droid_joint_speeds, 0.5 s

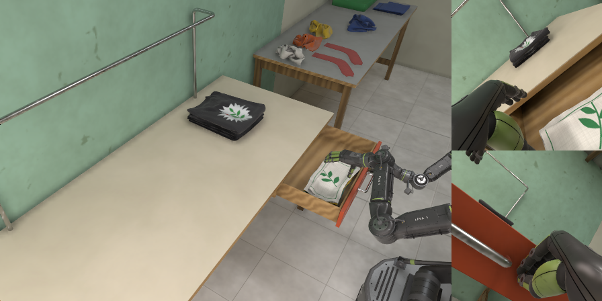R joints 7 53 -64 108 -77 -63 121, 436 -235 720, 82 0 -57, 57 0 82, 0, tips 14 39 124, 21 48 124, 4 47 124, -12 51 122, -28 53 109. L joints 52 20 -61 107 7 -84 60, 548 20 867, 34 -3 -94, -93 8 -35, 96, tips 15 12 123, 21 -104 125, 4 -107 125, -13 -107 121, -28 -104 102. Torso joints 338. Base. Camera 318 1361 1968, 41 -66 -63, -84 -55 3

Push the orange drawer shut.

[0.05, -0.03, 0.02, -0.05, 0.03, 0.06, 0.00, 1.00, -0.001, -0.003, 0.000, 0.002, 0.002, -0.001, 0.000, 0.000, 0.000, 0.000, 0.000, 0.000, 0.000, 0.000, 0.000, 0.00, 0.00, 0.00, 0.00, 0.00, 0.00, 0.00, 0.00, 0.000, 0.000, 0.000, 0.000, 0.000, 0.000, 0.000, 0.000, 0.000, 0.000, 0.000, 0.000, 0.000, 0.000, 0.000, 0.000, 0.001, 0.000, 0.001]
